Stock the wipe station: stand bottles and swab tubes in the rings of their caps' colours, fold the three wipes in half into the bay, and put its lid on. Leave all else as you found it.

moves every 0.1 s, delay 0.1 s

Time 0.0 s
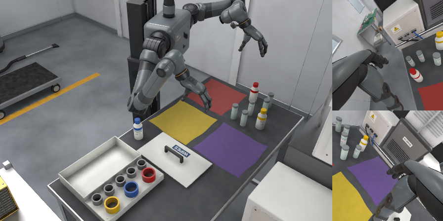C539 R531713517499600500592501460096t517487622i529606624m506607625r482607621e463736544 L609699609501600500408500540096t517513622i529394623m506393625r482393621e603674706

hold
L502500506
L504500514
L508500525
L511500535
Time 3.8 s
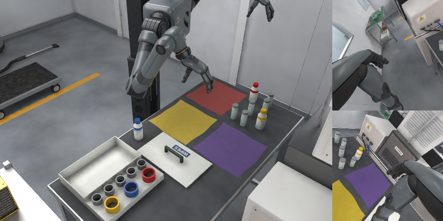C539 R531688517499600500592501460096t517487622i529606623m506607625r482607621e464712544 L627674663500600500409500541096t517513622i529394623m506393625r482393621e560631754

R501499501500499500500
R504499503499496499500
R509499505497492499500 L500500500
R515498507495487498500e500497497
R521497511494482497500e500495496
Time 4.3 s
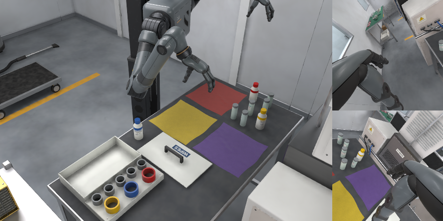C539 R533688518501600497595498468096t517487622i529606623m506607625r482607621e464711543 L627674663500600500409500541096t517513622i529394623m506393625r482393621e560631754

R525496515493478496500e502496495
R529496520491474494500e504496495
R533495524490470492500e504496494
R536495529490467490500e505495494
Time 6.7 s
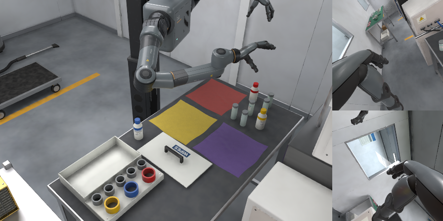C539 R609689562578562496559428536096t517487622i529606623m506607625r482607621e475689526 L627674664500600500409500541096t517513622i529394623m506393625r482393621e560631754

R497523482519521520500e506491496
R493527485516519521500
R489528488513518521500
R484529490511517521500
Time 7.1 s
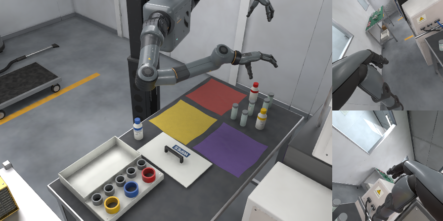C539 R607699556558581495582442500096t517487622i529606623m506607625r482607621e477685524 L627674664500600500409500541096t517513622i529394623m506393625r482393621e560631754

R481528493509515520500
R479525496507512519500
R478523497505511518500
R479520498504509517500
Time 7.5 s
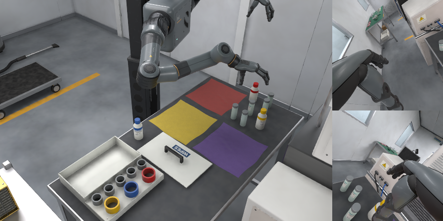C539 R598712553530595497592471474096t517487622i529606623m506607625r482607621e479681523 L627674664500600500409500541096t517513622i529394623m506393625r482393621e560631754

R481517499503508515500
R483513500502506512500
R485510500501504510500
R488507500501503508500
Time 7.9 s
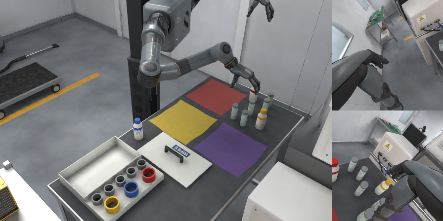C539 R589719552508600500592493462096t517487622i529606623m506607625r482607621e480680522 L627674664500600500409500541096t517513622i529394623m506393625r482393621e560631754

R493504500500502505500
R497501500500501502500
hold
hold
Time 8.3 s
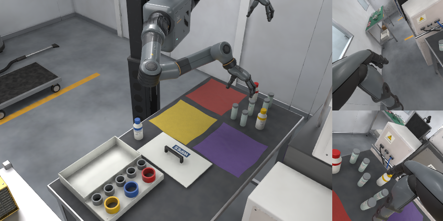C539 R585721552500600500591500459096t517487622i529606623m506607625r482607621e480679522 L627674664500600500409500541096t517513622i529394623m506393625r482393621e560631754

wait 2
Rr501490501
Rr504458495
Rr505437468
Rr503450449
Rr501479456
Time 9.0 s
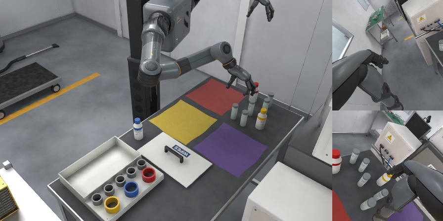C539 R585721552500600500591500459096t517487622i529606623m506607625r486561612e480679522 L627674664500600500409500541096t517513622i529394623m506393625r482393621e560631754

Rr500497478
Rr500500493
Rr500500497
R500501500t500506502i499494501m500494500
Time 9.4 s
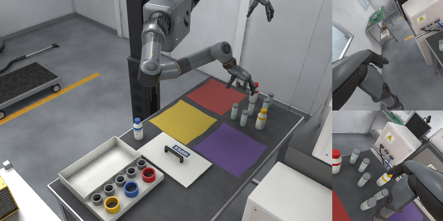C539 R585721552500600500591500459096t517487622i529606623m506607625r487540568e480679522 L627674664500600500409500541096t517513622i529394623m506393625r482393621e560631754

R500504500500499500500t500511502i499489501m500488500
R499506500500498500500t500512501i499489500m500488500
R498508500500497500500t500512500i499488500m500488500
R498510499500497500500t500510500i499488500m500488500
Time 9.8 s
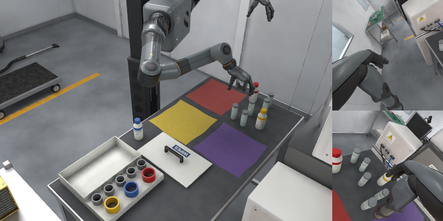C539 R585723552500600500592500461079t517499624i528593624m506595625r487540567e479679522 L627674664500600500409500541096t517513622i529394623m506393625r482393621e560631754

R498511499500497500500t500511500i499488500m500488500
R498511500500496500500t500507500i500497500m500498500
R498511500499496501500t501521498i499492500m500492499r500500498
R498511499499497501500t500502500i500498500m500496500r500501500
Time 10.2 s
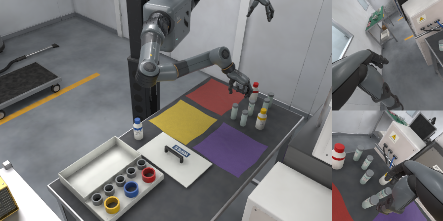C539 R584727552500600500594500465056t517510624i527582625m506584625r487540567e478680522 L627674664500600500409500541096t517513622i529394623m506393625r482393621e560631754

R499511499500497500500t500506499i500494499m500494499
R499511499500496500500t499494500i500501500m500501500r500500501
R498510499500496500500m500501500
R498510500500497500500
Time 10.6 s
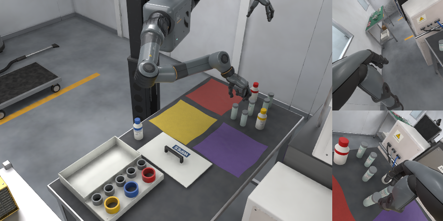C539 R583732552499600499596501470044t517518623i526577624m506579624r487541567e477681523 L627674664500600500409500541096t517513622i529394623m506393625r482393621e560631754

R499510500500497500500i500501500
R499510500
R499511500500499500500
R499511500
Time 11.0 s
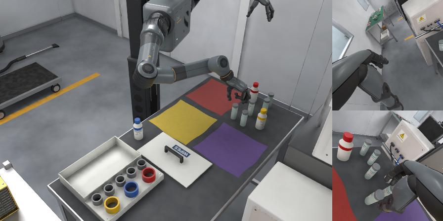C539 R583737551499600499597501475049t517514623i527580625m506580624r487540567e475682523 L627674664500600500409500541096t517513622i529394623m506393625r482393621e560631754

R500511500
R500511500
R500511500
R500511500
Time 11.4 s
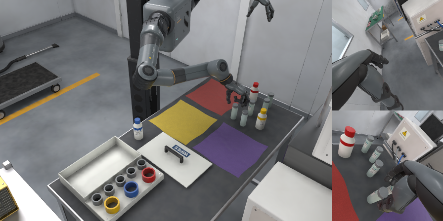C539 R582742551499600499597501475049t517514623i527580625m506580624r487540567e475685524 L627674664500600500409500541096t517513622i529394623m506393625r482393621e560631754

R500510500e500501500
R500507499e501500500
R500505499
R500503500
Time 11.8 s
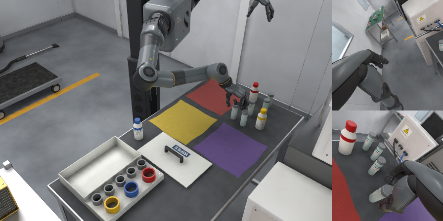C539 R583746551499600499597501475049t517514623i527580625m506580624r487540567e475686524 L627674664500600500409500541096t517513622i529394623m506393625r482393621e560631754

hold
hold
Rt500504500i500497500m500497500
Rt500509500i499491500m500492500
Rt500512500i499488500m500489500
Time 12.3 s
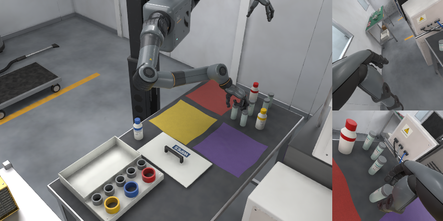C539 R583746551499600499597501475046t517516623i526578625m506578624r487540567e475686525 L627674664500600500409500541096t517513622i529394623m506393625r482393621e560631754

Rt500511500i499488500m500489500
Rt500510500i499490500m500489500
Rt500507500i500495500m500496500
Rt501499500i500498500m500501500
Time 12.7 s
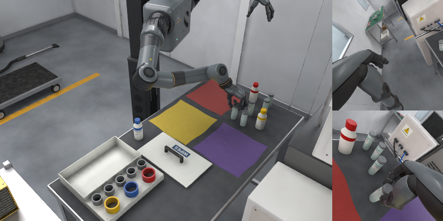C539 R583746551499600499597501475023t516526624i525566625m506565625r487540567e475686525 L627674664500600500409500541096t517513622i529394623m506393625r482393621e560631754

Rt501504498i500497498m500499499r500500499
Rt502509497i500494498m500496498r500500497
Rt501511497
Rt501507498i500495499m500497499r500500497
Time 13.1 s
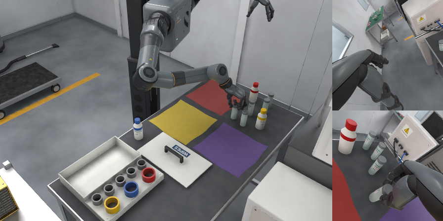C539 R583746551499600499597501475022t517526623i525565624m506565624r487540565e475686525 L627674663500600500409500541096t517513622i529394623m506393625r482393621e560631754

Rt501507499r500500497
Rr500500497
Rr500500497
hold
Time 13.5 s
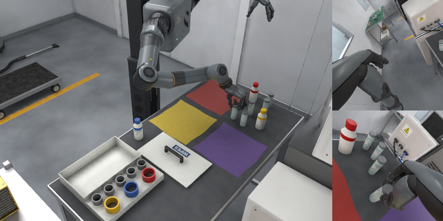C539 R583746551499600499597501475022t516527623i525565625m506564624r487540561e475686525 L627674664500600500409500541096t517513622i529394623m506393625r482393621e560631754

Rt501508498r500501497
Rt501509498
R500498500t501510498i500494499m500496499r500501498
R500490500r500501499
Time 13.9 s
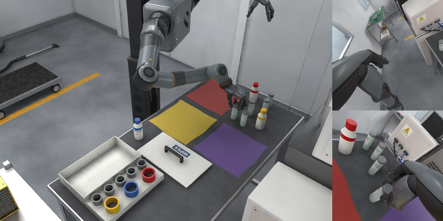C539 R583746551499600499597501475021t516527623i525565625m506565624r487541558e475686525 L627674664500600500409500541096t517513622i529394623m506393625r482393621e560631754

R499479500r500501499
R499468500i499493498r500501499
R498461499
R494457493t502511497
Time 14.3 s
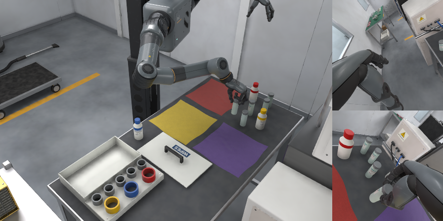C539 R582736551499600499597501475021t516527623i525565625m506564624r486543557e475682523 L627674663500600500409500541096t517513622i529394623m506393625r482393621e560631754

R489459487500501501500m500496499
R485468480500504501500
R481479475500508500500e477458502
R477488469501511500500e475449507
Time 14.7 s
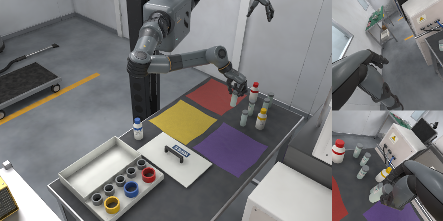C539 R577721544498600499596501471021t516527623i525565625m506564624r486543556e470667521 L627674664500600500409500541096t517513622i529394623m506393625r482393621e560631754

R474495465501513500500e478438513
R474498463500512500500
R474499464500511500500e500418529
R473499463500511500500
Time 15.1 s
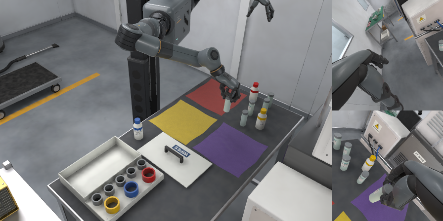C539 R566718529499600500589501454021t516527623i525565625m506564624r486543556e461640527 L627674663500600500409500541096t517513622i529394623m506393625r482393621e560632754

R472498460500512500500
R471499459500512500500
R471499459500512500500
R470499459500512501500
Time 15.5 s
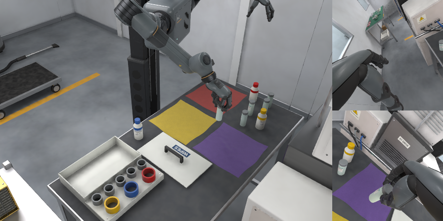C539 R554718512500600500579501439021t516527623i525565625m506564624r486543556e462619538 L627674664500600500409500541096t517513622i529394623m506393625r482393621e560631754

R470499460500512501500
R470500462500512500500
R470500463500512500500
R468500463499512500500
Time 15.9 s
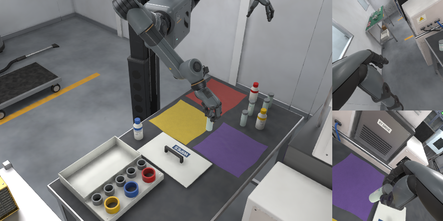C539 R540717493500600501565501424021t516527623i525565625m506564624r486543556e459614543 L627674664500600500409500541096t517513622i529394623m506393625r482393621e560631754

R467500463500512500500
R466500464500512500500
R465501465500512500500
R465501467500511500500
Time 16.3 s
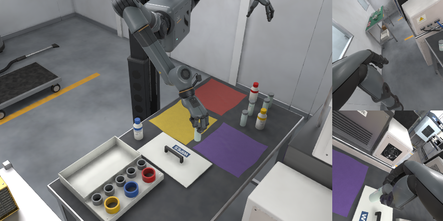C539 R527717479500600501552501415021t516527623i525565625m506564624r486543556e459613544 L627674663500600500409500541096t517513622i529394623m506393625r482393621e560631754

R464501467500511501500
R463501468500510501500
R463502469500509500500
R461502470499508500500
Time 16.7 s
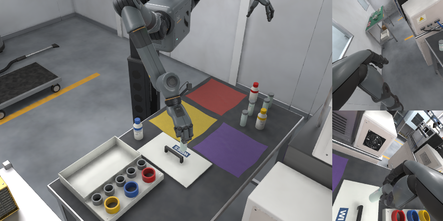C539 R511718465500600501538501408021t516527623i525565625m506564624r486543556e460613544 L627674663500600500409500541096t517513622i529394623m506393625r482393621e560631754

R461502472500508500500
R460502472500508500500
R460502473500508501500
R459503474500508501500
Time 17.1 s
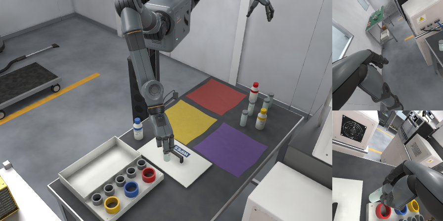C539 R494719453500600501527501404021t516527623i525565625m506564624r486543556e462614542 L627674663500600500409500541096t517513622i529394623m506393625r482393621e560631754

R458503475500508500500
R458504476500507500500e505511489
R457504477500508500500e502514488
R456504477500508500500
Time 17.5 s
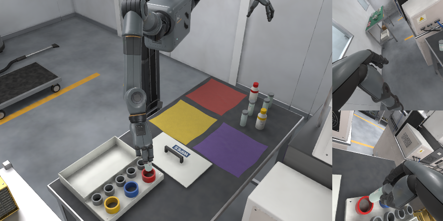C539 R476720443500600501516501401021t516527623i525565625m506564624r486543556e467617538 L627674664500600500409500541096t517513622i529394623m506393625r482393621e560631754

R456504477500508500500
R457503477500508501500
R458503477500508501500
R457504477499508500500
